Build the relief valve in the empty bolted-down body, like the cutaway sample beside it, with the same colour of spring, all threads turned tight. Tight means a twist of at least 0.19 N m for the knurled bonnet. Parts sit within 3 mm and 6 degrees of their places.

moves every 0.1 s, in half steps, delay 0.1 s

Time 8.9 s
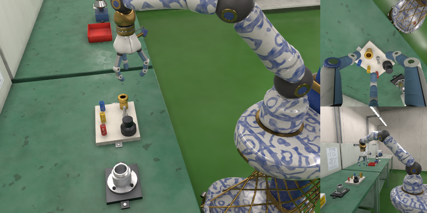C539 R471639459501600500539500408068t500458647i536520647m464521647e544567427

R467566492i500501500
R484550497
R494530499
hold
hold
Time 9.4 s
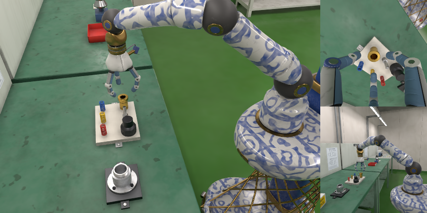C539 R466651458500600500539500408068t500458647i536521647m463521647e539572427

hold
R500502498i499499500m501500500
R498512498t500506500i495496500m505497500
R498526498t500512500i490494500m510494500
R500536500t500512500i489494500m510494500
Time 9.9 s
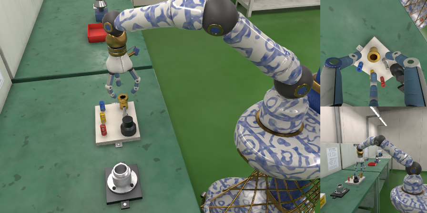C539 R466653458500600500539500408058t500464647i532518647m468519647e539573427

R500538500t500512500i490494500m511494500
R500532500t500503499i495497499m504497499
R500522500t500509497i489493496m511493496
R500510500t500502500i499500500m503498500
R500504500t500505499i493496498m507497498
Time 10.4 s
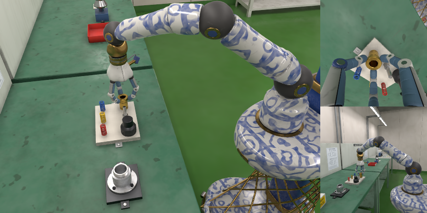C539 R466660458500600500539500408035t500474646i522512646m477512646e537574427

Rt500511496i486492494m514493494
Rt500516493i479488489m521489489
Rt500514494i481490491m519490491
Rt500513495m518491492
Ri482491492
hold
Ri483491492
Rt500512495
R502498500
R502484500
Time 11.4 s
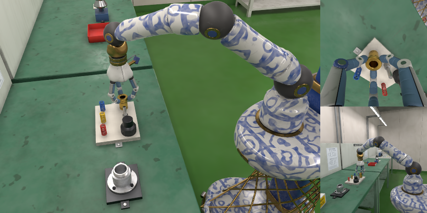C539 R466660458500600500539500408033t500476645i521512646m478512646e537574427

R501466496
R500438486e512484488
R501420472
R503420446m517492492
R507430424
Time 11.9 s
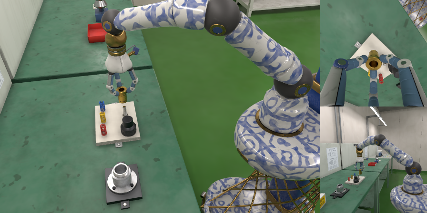C539 R466645452500600500539500408033t500476645i521512646m478512646e542569424

R508448406
R508466398
R509480392
R509490392e518494452
R509498392
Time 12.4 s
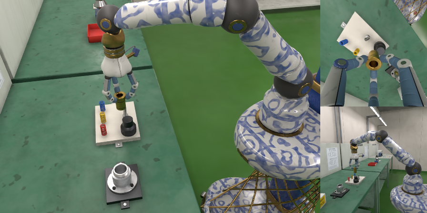C539 R469637425500600500539500408033t500476645i521512646m478512646e549565412

R509504390
R509508390
R509510390i483492492
R508514394
R510518394e504520454
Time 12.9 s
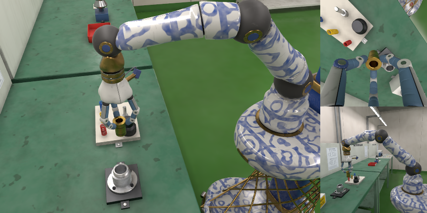C539 R471640396500600500539500408033t500476645i521512646m478512646e552566401

R509518400
R508518410
R506514432
R504510452
R502504476
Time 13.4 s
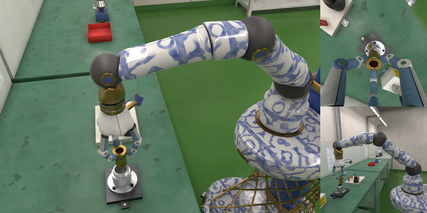C539 R473644376500600500539500408033t500476645i521512646m478512646e552571393

hold
hold
hold
hold
R498500500
R494504499
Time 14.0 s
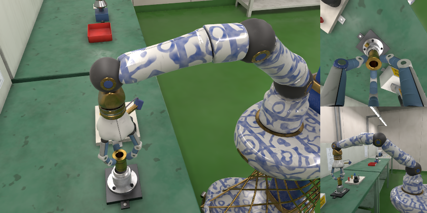C539 R473645374500600500539500408033t500476645i521512646m478512646e552572392

R494510499
R498514500
R502518500
R502524500
R500530500
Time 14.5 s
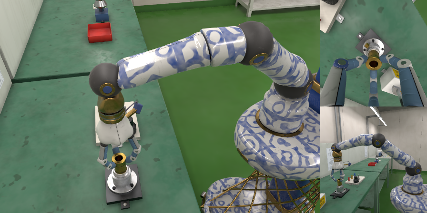C539 R473649373500600500539500408033t500476645i521512646m478512646e551574392

R500530500
R500528500
R500526500
R500520500
R500512500
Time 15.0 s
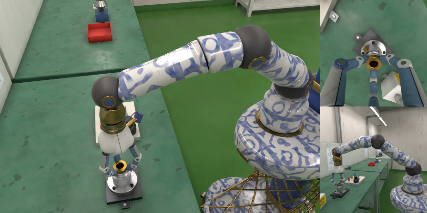C539 R473656373500600500539500408033t500476645i521512646m478512646e550575391

R500504500
R500502500
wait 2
Rt500506498i491496497m509496497
R500502500500502500500t500499500i499500500m501500500
R500502500500504500500i501500500m499500500
R500498500500504500500t500499500i501501500m499501500
R500484500t500498500i501501500m498501500
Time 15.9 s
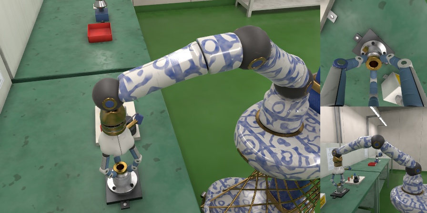C539 R473657373500600500538500407037t500474646i523513646m477513646e550575391

R499468506t500497500i502501500m498501500e506494499
R499464528t500496500i503502500m497502500
R499472555i504502500
R498480583t500497500i503502500m498501500
R497488601m498501500
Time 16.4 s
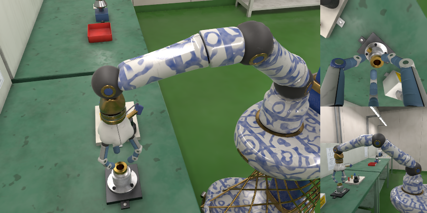C539 R472650381500600500537500407045t500470646i526515646m474515646e551571395

R495494609500498500500
R494498613t500499500
R496502615t500499501e489490539
R496502613
R497506611502498498500
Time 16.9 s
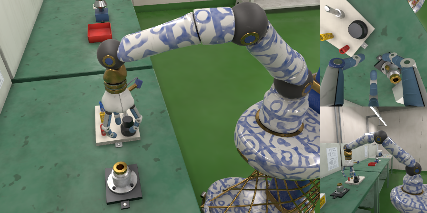C539 R471650411500600499538499408048t500468646i528516646m472516646e549567407

R494508613
R496510605
R496510595
R497510573
R498510548e489506514
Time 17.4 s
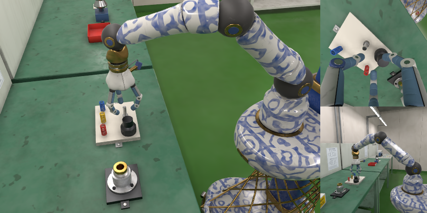C539 R470652436501600500539500408049t500467647i528516646m472516646e545567416

R500506524e495504503
Re498502500
hold
hold
R498510500t500506500i495497500m504498500
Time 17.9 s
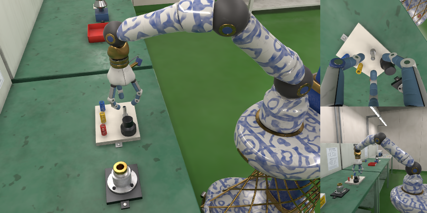C539 R469653442500600500539500408049t500467647i528516646m472516646e543568418

R496520501t500512500i491495500m509495500
R498528502t500512500i490494500m510495500
R500530500t500513500i490494500m510494500
R500526500t500511500i490494500m510494500
R500518500t500506500i495498500m509495500
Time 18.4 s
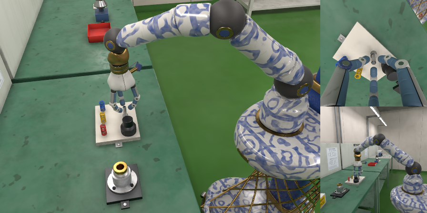C539 R469660443501600500539500408018t500485647i515508647m484509647e541571418

Rt500504500i495497500m504497500
Rt500502499i498499499m501499499
Rt500507497i493496496m505497496
R500500500t500509495i490494494m509495494
Rt500508496m509495495
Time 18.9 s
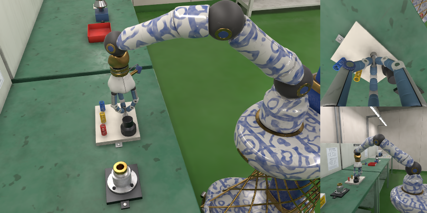C539 R469661443501600500539500408008t500489646i511506646m489506645e541571418

Rt500508496i490494494m510494495
Rt500508496i489494494
hold
hold
R500482500
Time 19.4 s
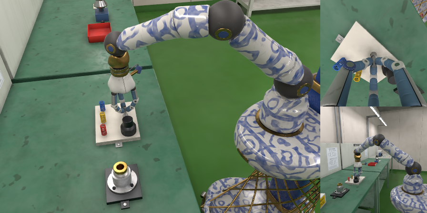C539 R469661443500600500539500408007t500490646i510506646m489506645e541571418

R500462498m510495494
R501438492
R501422480
R502418456t500510495i488493493m512494493e523480482
R504424432t500511495i486492492m513493493e525482472
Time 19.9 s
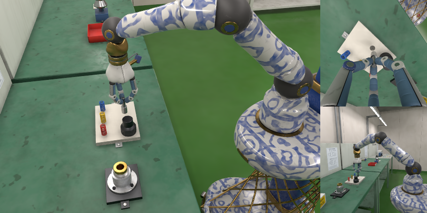C539 R469647440500600500539500408007t500490646i510506646m490506645e545567418

R505442414500498500500t500512494i485491491m514492492e524486468
R505458403e520492465
R504474395t500511494i486492491
R505484391t500510495i487492492m512493493
R505492391i487493493m512494494
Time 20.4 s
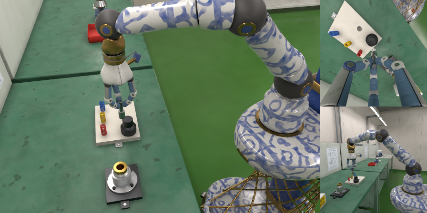C539 R470635412500600501540501408007t500490646i510506646m490506645e551564408

R506498394t500509495i488493493
R507504392
R505508393m511494494
R505512399t500508496i489494494m510495494e499524457
R505516412
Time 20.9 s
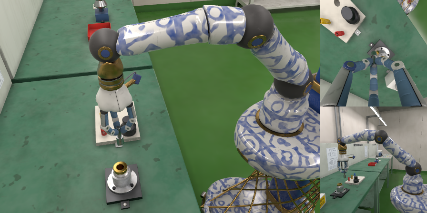C539 R472636384500600501540501408007t500490646i510506646m490506646e552569397

R504516434
R502512456
R500506480
R501502494
R500500500
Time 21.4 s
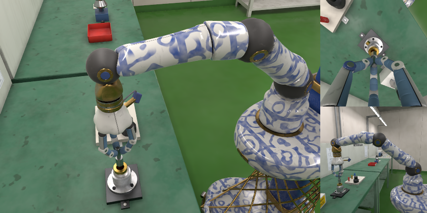C539 R473639373500600500540500408007t500490646i510507646m490506646e551572393

hold
hold
R500502502
R498506502
R498512502
R500516500
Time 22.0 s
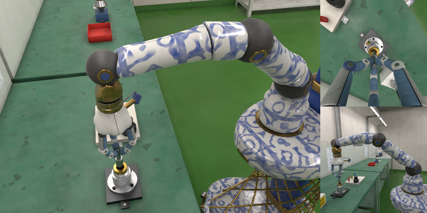C539 R472641374500600500540500408007t500490646i510506646m490506646e551572393

R502522500
R500528500
R500532500
R500534500
R500532500
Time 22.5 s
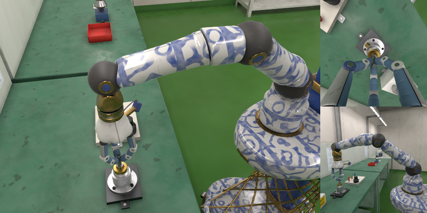C539 R472647374500600500540500408007t500490646i510506646m490506646e551573392

R500526500
R500520500
R500514500
hold
hold
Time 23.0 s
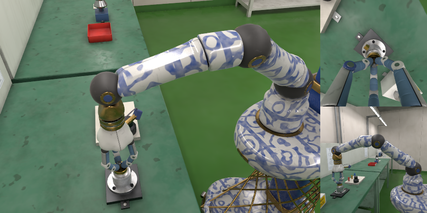C539 R472653374500600500540500408007t500490646i510506646m490506646e550575391

Rt500506497i491496495m508496496
R500500500500498500500t500502499i497499499m503499499
R500500500500496500500t500499500i501500500m499500500
R500496500500496500500t500499500i501500500m499501500
R500482500500496500500t500498500i502501500m499501500
R499468504500494500500t500498500m498501500
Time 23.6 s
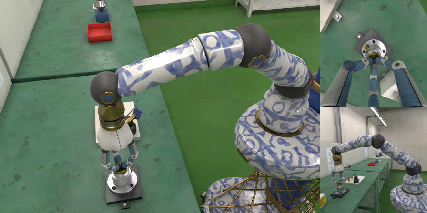C539 R472653373500600500542500409011t500488646i512507646m488507646e550574392

R494468523500492500500t500493500i505503500m495503500e500492510
R484476546500492500500t500488500i510505500m490506500e493494517
R475488573500490500500t500484500i513507500m486508500e485496530
R467496594500490500500m490505500e477500541
R463504605500490500500e472506544
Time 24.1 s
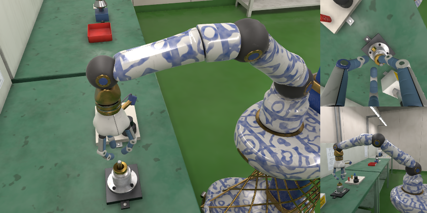C539 R468647385500600500549500413037t500473647i523513646m477514646e547573398

R463506607500490500500e468510545
R463508607500488500500
R463510607500488500500
R463512607500490500500
R463512605500490502500
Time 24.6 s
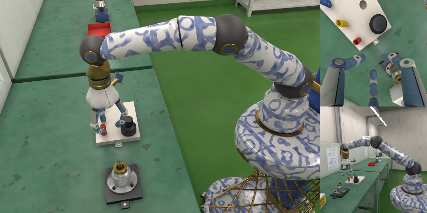C539 R459648410501600500557500418045t500470646i526515646m474515646e540576409

R466514600500490502500
R470516590500490500500
R475514571502492500500
R483512548502494502500
R492506521
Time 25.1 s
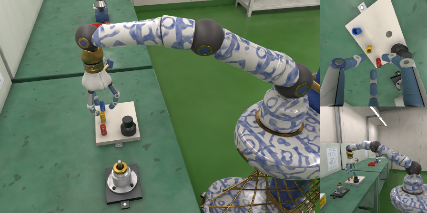C539 R450653436501600500564500423045t500470646i526515646m474515646e530586425

hold
R500500500500500500500
hold
hold
R500514502t500503500i498499500m501499500
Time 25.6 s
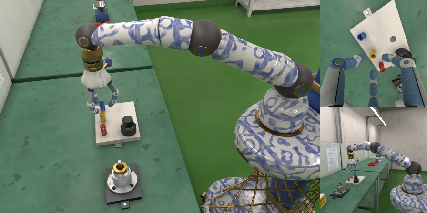C539 R450653438500600500565500424045t500470646i526515646m474515646e530586425

R498530502t500508500i493496500m506497500
R498540502t500512500i490494500m509495500e494514491
R500542502t500512500i490494500m509495500
R500536500t500505500m509495500
R500526500t500505500i496498500m504498500
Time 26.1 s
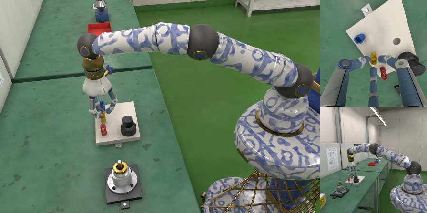C539 R449663438500600500565500424021t500483647i516509647m483510646e529589424

R500512500i497498500m504498500
Rt500502499i497498499m502499499
Rt500505497i492495496m508495496
Rt500509495i487493492m512493493
Rm512493493
